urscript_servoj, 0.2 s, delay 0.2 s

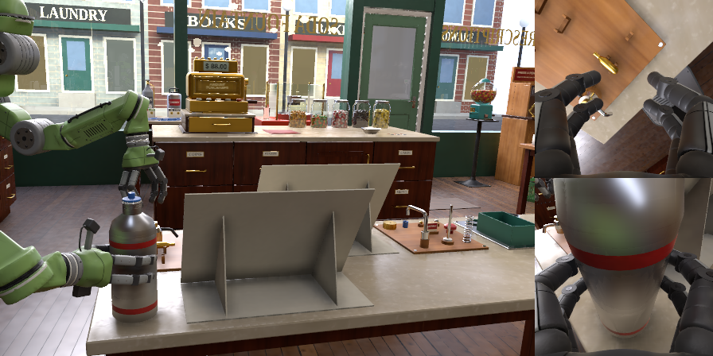R joints 38 -18 56 41 114 -117 27, 498 -221 110, 49 84 -25, 86 -50 0, 86, tips 19 -52 148, 18 50 147, -18 49 147, -18 -52 147. L joints -12 -33 83 65 53 -134 114, 460 101 155, 13 -9 -99, -62 -79 -1, 52, tips 19 34 147, 18 -34 147, -18 -34 146, -18 33 146. Torso joints 716. Base. Camera 737 -1151 493, 4 98 -21, 100 -3 3
servoj([0.6692, -0.3063, 0.9798, 0.7116, 1.9820, -2.0415, 0.4680]) # right
rq_move(80) # right
set_thumb([0.019, -0.052, 0.148]) # right
set_index([0.018, 0.050, 0.147]) # right
set_middle([-0.018, 0.049, 0.147]) # right
set_ring([-0.018, -0.052, 0.147]) # right
servoj([-0.2043, -0.5778, 1.4410, 1.1312, 0.9306, -2.3318, 1.9927]) # left
rq_move(151) # left
set_thumb([0.019, 0.034, 0.147]) # left
set_index([0.018, -0.034, 0.147]) # left
set_middle([-0.018, -0.034, 0.146]) # left
set_ring([-0.018, 0.033, 0.146]) # left
set_torso([0.716])
set_base([0.000, 0.000, 0.0000])

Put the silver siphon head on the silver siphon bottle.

servoj([0.6690, -0.3119, 0.9862, 0.7155, 1.9849, -2.0431, 0.4727]) # right
rq_move(111) # right
set_thumb([0.018, -0.031, 0.146]) # right
set_index([0.019, 0.010, 0.141]) # right
set_middle([-0.018, 0.010, 0.141]) # right
set_ring([-0.017, -0.009, 0.141]) # right
servoj([-0.0253, -0.5563, 1.4831, 0.9274, 0.8676, -2.3128, 2.5022]) # left
set_torso([0.714])
set_base([0.000, 0.000, 0.0001])
